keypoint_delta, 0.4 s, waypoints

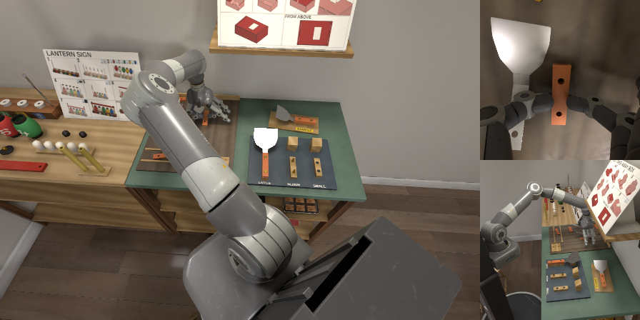R -166 749 756, 5 100 0, 100 -5 1, 16, tips 0 -20 158, 30 111 167, 0 18 160, -30 113 167. Base. Head -40 56. Camera 771, 0 83 56, 100 0 0

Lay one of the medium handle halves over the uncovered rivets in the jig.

R488455443516500499486501499t500502499i500500500m500498499r500499500 B500500500
